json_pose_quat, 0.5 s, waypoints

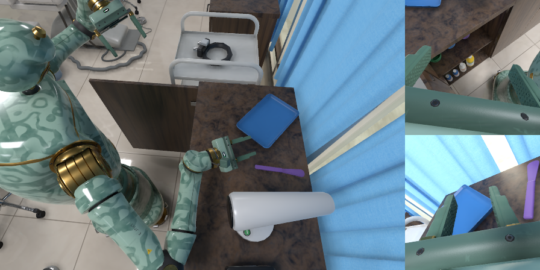R 527 -421 1028, 95 -31 -10, -32 -85 -42, 46. L 400 77 1212, 11 -74 -66, -99 1 -17, 110. Camera 199 -563 1653, 32 39 -86, 77 -64 0
{"right": {"position": [0.527, -0.421, 1.028], "rotation": [0.041, -0.690, 0.272, -0.669], "gripper": 0.046}, "left": {"position": [0.400, 0.077, 1.212], "rotation": [0.232, 0.615, -0.673, 0.339], "gripper": 0.110}}

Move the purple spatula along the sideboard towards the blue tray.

{"right": {"position": [0.530, -0.423, 1.013], "rotation": [0.028, -0.703, 0.277, -0.654]}, "left": {"rotation": [0.232, 0.615, -0.673, 0.340]}}
